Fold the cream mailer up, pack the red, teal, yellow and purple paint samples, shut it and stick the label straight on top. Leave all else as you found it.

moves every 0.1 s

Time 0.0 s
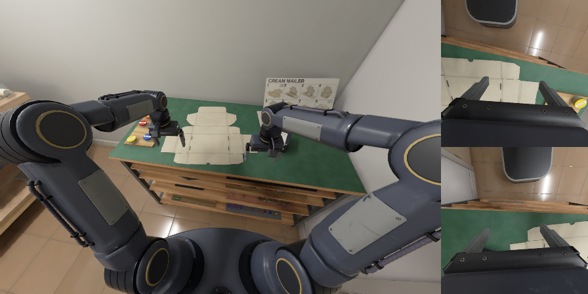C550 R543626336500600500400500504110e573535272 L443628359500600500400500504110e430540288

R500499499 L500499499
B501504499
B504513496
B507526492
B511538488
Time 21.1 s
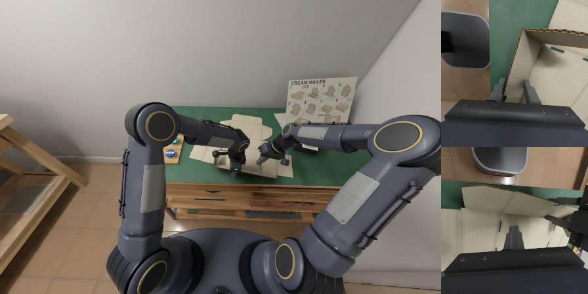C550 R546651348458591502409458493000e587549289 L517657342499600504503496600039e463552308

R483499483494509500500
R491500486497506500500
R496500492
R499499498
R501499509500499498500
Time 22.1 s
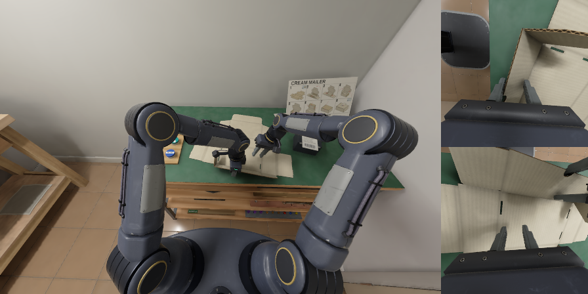C550 R550653365471596500404471499041e580553299 L517657342499600504503496600039e463552308

R532504546500498490500
R535504545500498490500
R532503540500499491500
R528503534501499492500
R520502524501499494500
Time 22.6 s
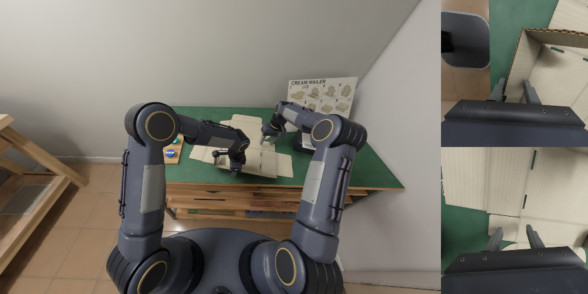C550 R565655384486599499401486497050e576566313 L517657342499600504503496600039e463552308

R513501515501499496500
R506500507
R501500502500500499500
hold
R499499499
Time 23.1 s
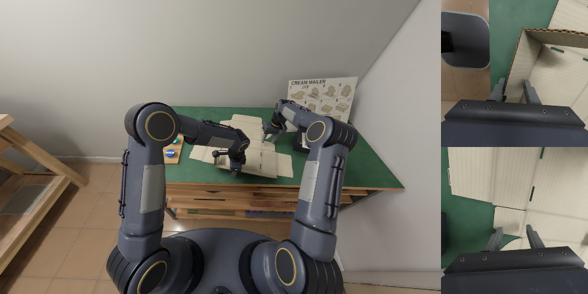C550 R569655388489599499401489496050e575570316 L517657342499600504503496600039e463552308

L498508495497500499500
R501498495501499500500 L499508496501503498500
R503497490501497501460 L499506498506506498500
R507494481502495502460 L500505500510509497500
R509493474503493503460 L500504502512510497490
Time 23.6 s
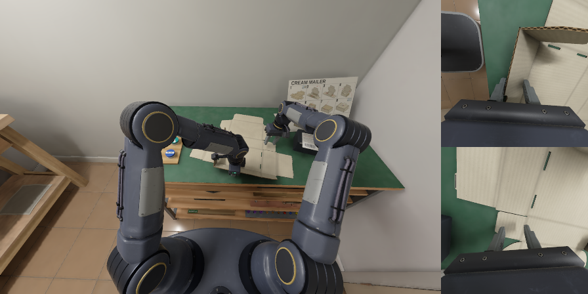C550 R571654383488599500401488490033e578566312 L517658342502598518511482598036e464549304

R510493469503492503460 L500501502513509498490
R509495466503491504500 L500500501511508498490
R507496466503491504500 L501500498503503498490
R506497465503491503500 L500500497494498500490
R505498466502491503500 L500502496488494501490
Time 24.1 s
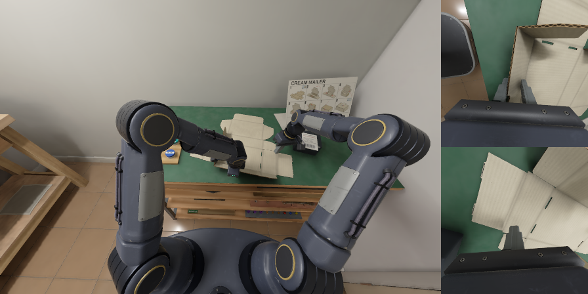C550 R575652366481598504405483474000e586555297 L518657343505596526516474595026e465546300

R505499467502491503500 L500503494485492501490
R505499470502493503500 L500505493484492502490
R504499474502494503500 L500506492483492502490
R502499483501495502500 L499508493485493501500
R501499489501497501500 L499509493487495500500
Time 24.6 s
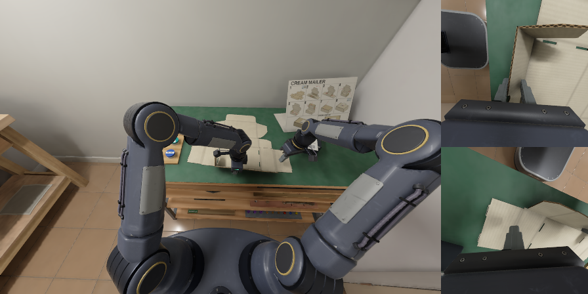C550 R577652354476597505410480463000e591550287 L519656342500600508505492600025e463551307

hold
hold
hold
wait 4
L498507494
L499503494
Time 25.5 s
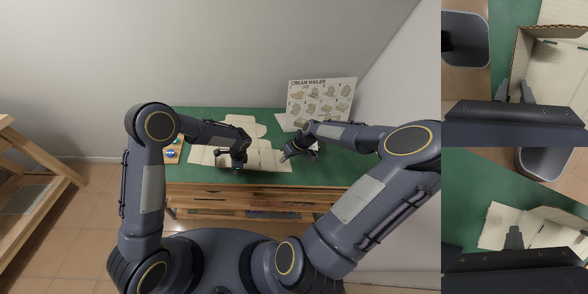C550 R577652352476597505410479462000e591549286 L519655342500600505504495600025e463551307

L500499495495499500500
L500496496
L500497496497499499490
L500498497498499499490
L500499498498500499490
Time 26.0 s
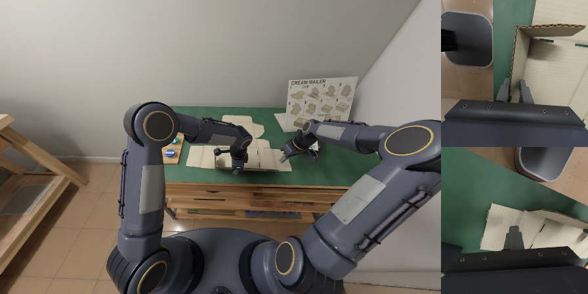C550 R577651352476597505410479462000e591549285 L519654341500600501503499600020e463551307

L500500498499500499490
L499502498499500500492
L499502498499500500492
L498502498498500500495
R499499499
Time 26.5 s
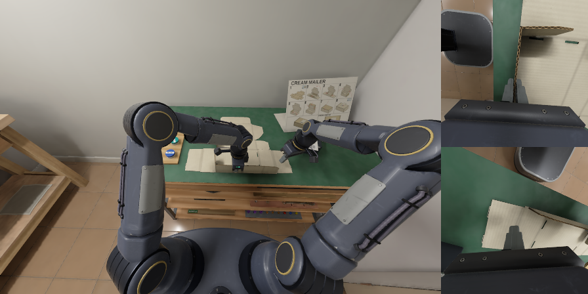C550 R577652352476597505410479462000e591549285 L519653341500600502503498600005e463551307

hold
R499499497 L499503498
R498499489500498501500 L499505498
R498499479501496501500 L499507498
R497498465502494502500
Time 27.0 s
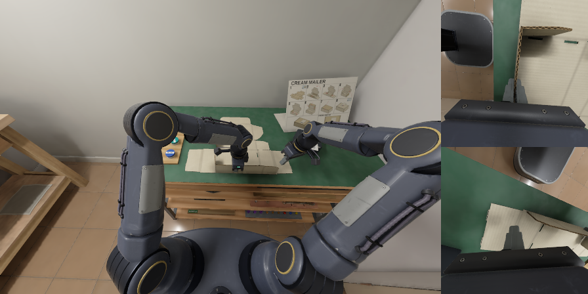C550 R577651348475597505411479459000e592548282 L519653341500600501503499600003e463551307

R494498458503493503500
R482498467503493503500
R471498484503494503500
R470499507500499503500
R476499524497505504500
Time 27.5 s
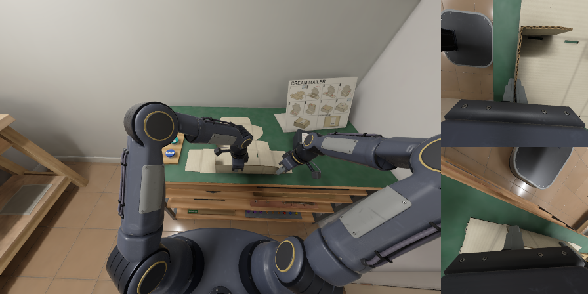C550 R568651337469595506416476450000e591543275 L519653341500600501503499600003e463551308

R480500532495510505500e502514528
R480499531494514505500e501514526
R476499525494516506500e497511523
R471499518494516506500
R468499507494515505500
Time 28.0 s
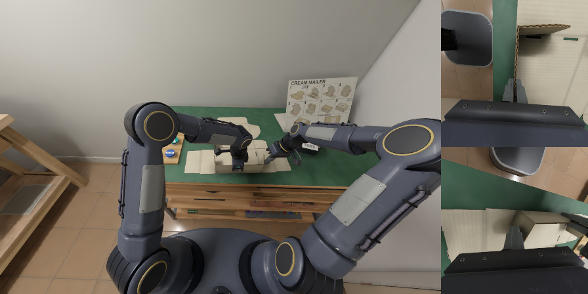C550 R557651350462592504411465472000e590549287 L519654341500600501502499600004e463551308

R467499498493515505500
R470499489492513503500
R475500483492511502500
R483499483495508501500
R490499487497506500500
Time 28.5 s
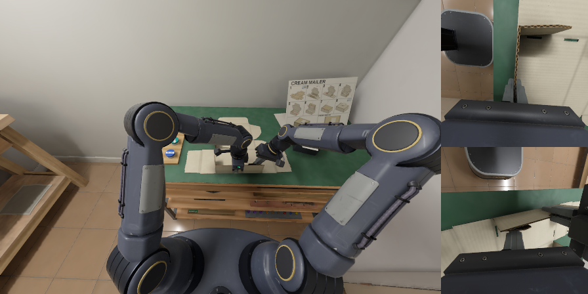C550 R542651346458591502409458499000e585547288 L519654341500600501502499600003e463551308

R496500492
R499500498
R501500507499499498500
R503501519500499496540
R508502533500499493540
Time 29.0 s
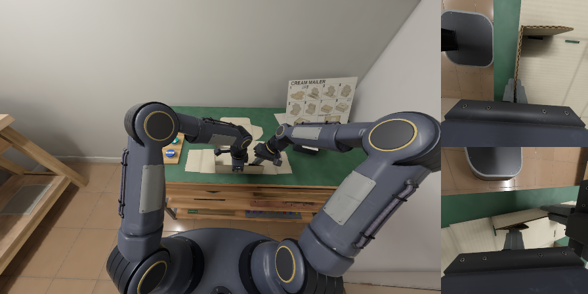C550 R542651348460592501408460502000e583547290 L519654341500600501503499600003e463552308

R514503543500498491540
R521504548500498490540
R527505548500498490540
R533505546500498490534
R535504543500498490500
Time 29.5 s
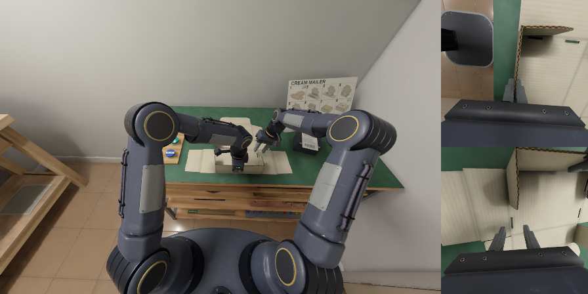C550 R553653370475597499403475499038e578558305 L519654341500600501503499600003e463552308

R533503539500499491500
R529503534501499492500
R520502524501499494500
R512501514501499496500
R505500507
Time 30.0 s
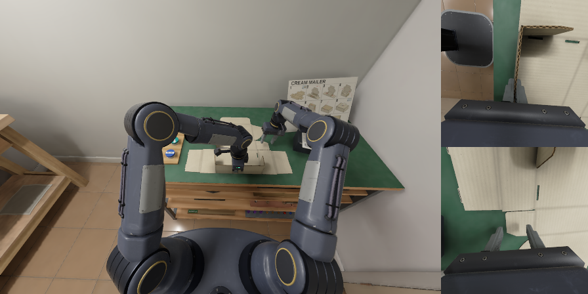C550 R567655388489599498401489497050e575569315 L519654341500600501503499600003e463552307

R502499502500500499500
hold
R499499499
hold
R498503499 L499506499
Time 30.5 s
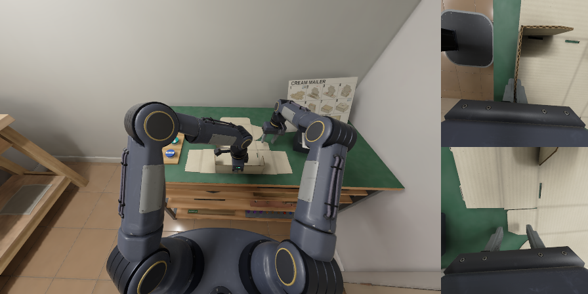C550 R568655388489599498401489497050e575570316 L519654341500600501503499600003e463552307

R498507499 L499507499
R497512499 L498508498
R495514499 L498507498
R493511498 L498506498499500500495
R491505499
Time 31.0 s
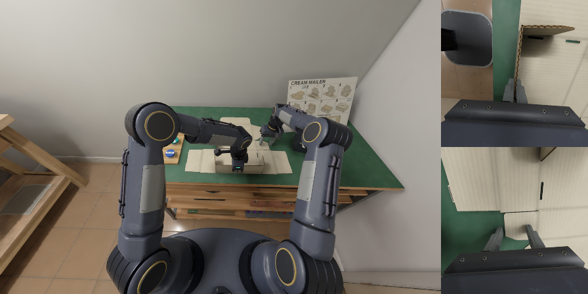C550 R566661388490599499401490497051e574572317 L519655341500600501503499600003e463552308

R489503499
R487502499501500501500
R488499499504500501500
R490496499507500501500
R492491498512501502500
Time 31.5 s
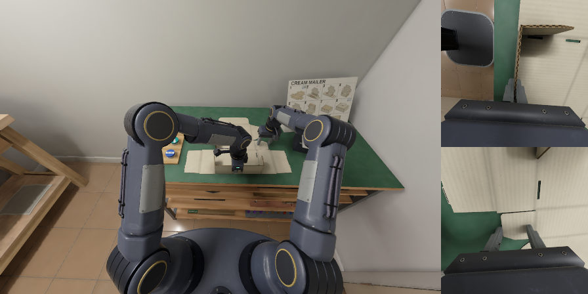C550 R563660389491599507400492497052e573568315 L519655340500600500502500600003e463552308

R493485497515502504500
R490480498511508507500
R487477500504512510500
R482476500498508512500
R478478498496502512500
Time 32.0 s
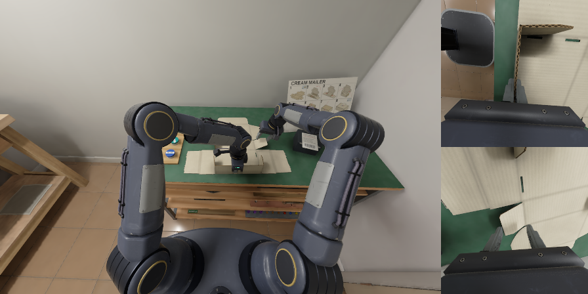C550 R559649390481596521403479507052e576559307 L519655341500600500501500600003e463552308

R475489497495497507500
R474502497495494500500
R478511501495495492500
R485515504495498488476
R494513506495499486500
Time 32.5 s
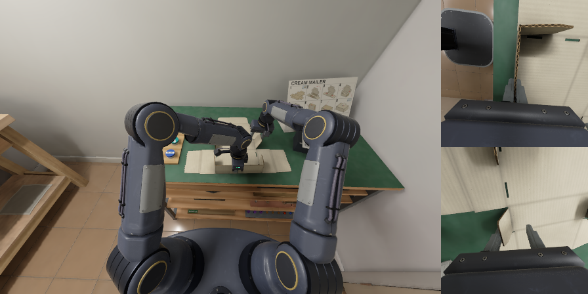C550 R550652391489599511401489503050e569562312 L519655341500600501501499600003e463552308

R502510506495500486460
R507504504497500491460
R509501502499500496460
R508499500500500499460
hold
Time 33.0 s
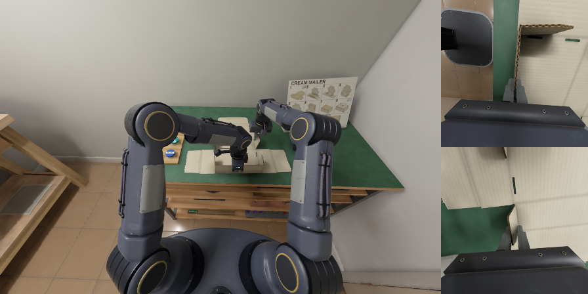C550 R553654392500600507400500503007e563566316 L519655341500600501501499600003e463552308

hold
hold
hold
hold
R501499499503500499505
R501497498506500499500
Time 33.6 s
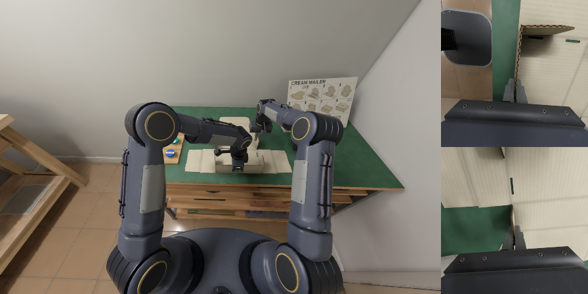C550 R553653392500600509400500502002e563565315 L519655341500600502502498600003e463552308

R501493495512501499500
R501490492516501500500
R500489489518500500500
R499489488518500499500
R498491486519499499500
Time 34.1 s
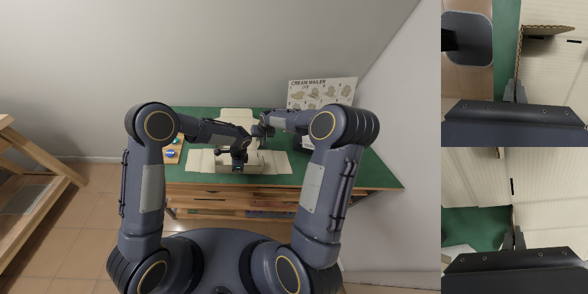C550 R554649387502592538400501504003e564551303 L519655341501600500503500600003e463552308

R498492485519499500500
R498495484518499500500
R497497483517499499500
R496500480515499500500
R495501478513499500500
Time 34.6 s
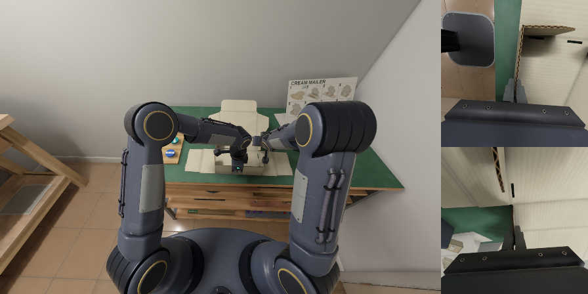C550 R554647380503573568400500504003e548542293 L519655340500600499504501600003e463552308

R495504476508499500505
R496508475505498500500
R497512475501498500500e480504498
R497516477498499499500e484506501
R497520483e491508507
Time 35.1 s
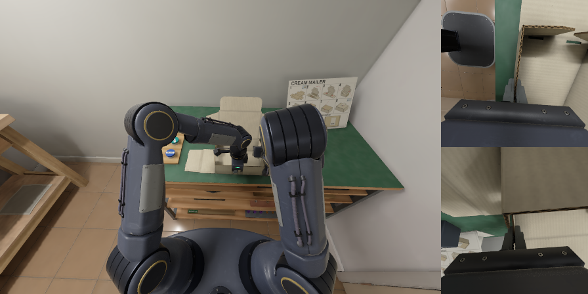C550 R553649371503565576400500504003e531544292 L519655340500600499504501600003e463552309

R498522491e496509511
R499520497e498510512
R500517500e500508511
R500513501
R501510501497500500500
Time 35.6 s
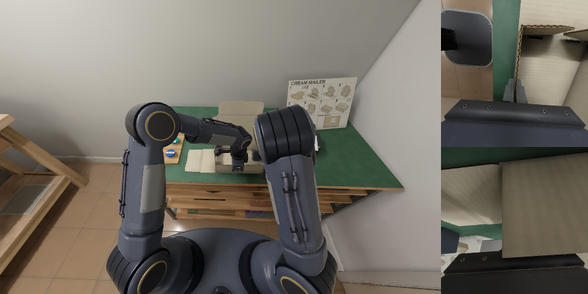C550 R553653370502567575400500503003e529547295 L520655342501600501502499600003e463552309

hold
R501509501
R501509501498500500490
hold
R501509501497500499500
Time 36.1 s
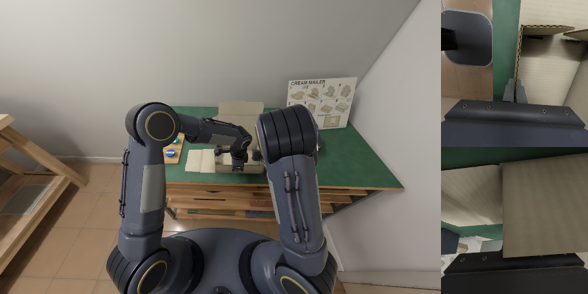C550 R553653370501567574400499502003e530546295 L520655342501600501502499600003e463552309

R500512499494500499500
R499515498490500500500 L499505498499500500527
R499518496486500500500
R499519495485499500500 L498504498
R499518496488499500500 L495498498498499500500
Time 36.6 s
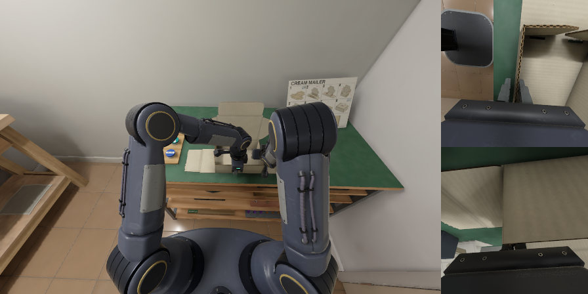C550 R552655369501574567400500502003e536544294 L519656341500600501502499600024e463552309

R500516496 L491485500499495500500
L483473501500491500500
L476468502500487500500
L473471503500484500500
L472477505499482500470
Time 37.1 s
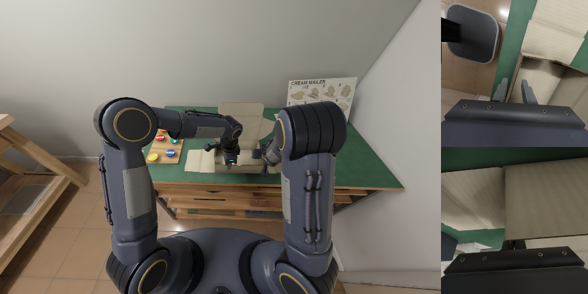C550 R552655369501576565400500501003e539543294 L508642342501600500481500598030e455545302

L471485507499481500500
L470490508499480500500
L469495509500481500500
L468499511500481500500
L467501512499481500500
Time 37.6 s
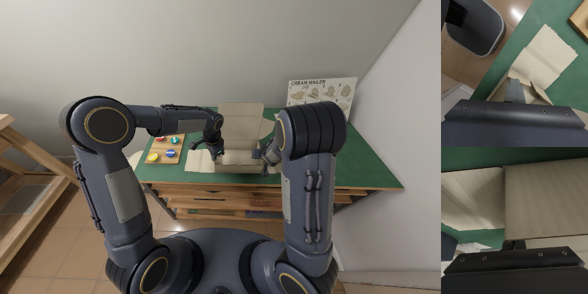C550 R552655369501576565400500501002e539543294 L492639347501600500447501585000e446542297

L468502512499481501500
L468504512500481501500
L470507511500482500500
L470511512500481500500
L471513512499481500500
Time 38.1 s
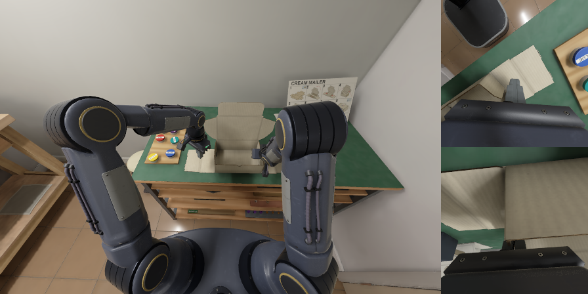C550 R552655369501576565400500501002e539543294 L475643354501600499421501562000e441542297

L472515512499481500500
L473515512500481500500
L471517512500481500500
L473516512500482500500
L474515511500482500500
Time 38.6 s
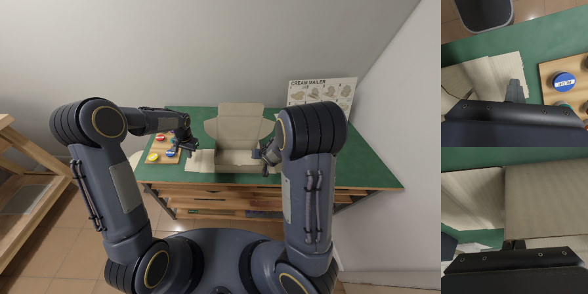C550 R552655369501576565400500501002e539543294 L460651360502600498405502531000e438546301

L475514511500482500500
L478513509500485500500
L483510508500488501500
L488506505500492501500
L493503502500495500500
